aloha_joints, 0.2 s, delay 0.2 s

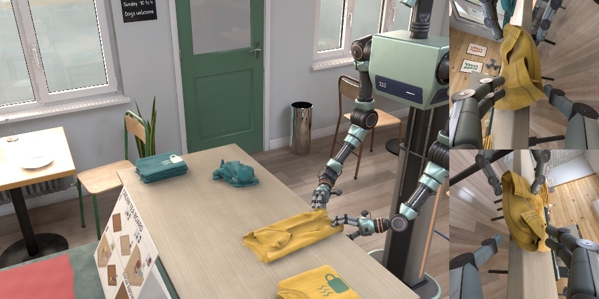R joints -9 -2 54 116 -44 -127, 422 -67 2, 73 63 -26, 34 -1 94, 69, tips 0 -44 145, 12 43 146, -12 43 146. L joints -5 -4 46 118 -46 -132, 425 51 -13, 71 -65 -26, -34 1 -94, 62, tips 0 40 145, 12 -39 147, -12 -39 147. Torso joints 858. Base. Camera 1449 1080 1035, -41 -80 -43, -88 47 -4
[-0.090, -0.063, 0.808, 2.058, -0.801, -2.307, 0.49, 0.000, 0.040, 0.145, 0.012, -0.039, 0.147, -0.012, -0.039, 0.147, -0.161, -0.043, 0.947, 2.032, -0.774, -2.223, 0.55, 0.000, -0.044, 0.145, 0.012, 0.043, 0.146, -0.012, 0.043, 0.146, 0.858, 0.000, 0.000, 0.000]

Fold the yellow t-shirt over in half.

[-0.082, -0.068, 0.800, 2.055, -0.797, -2.308, 0.42, 0.000, 0.033, 0.145, 0.012, -0.034, 0.146, -0.012, -0.034, 0.146, -0.077, -0.044, 0.778, 2.108, -0.812, -2.330, 0.45, 0.000, -0.033, 0.144, 0.012, 0.034, 0.146, -0.012, 0.035, 0.146, 0.858, 0.000, 0.000, 0.000]
